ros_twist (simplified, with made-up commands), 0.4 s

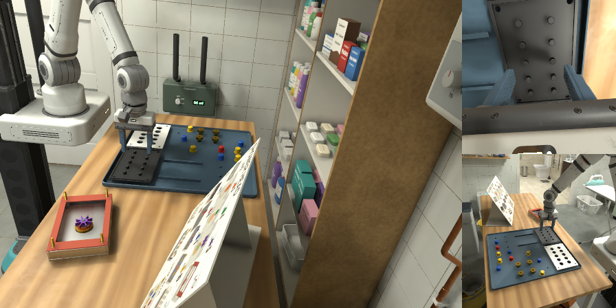R 397 -281 75, 0 0 -100, -100 0 0, 68. Base. Camera 643 -1196 614, 4 86 -50, 99 1 10

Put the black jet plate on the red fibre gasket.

twist: {linear: {x: 0.001, y: 0.000, z: -0.088}, angular: {x: 0.00, y: 0.00, z: 0.02}}
gripper: {position: 0.068}
cmd_vel: {linear: {x: 0.000, y: 0.000}, angular: {z: 0.000}}
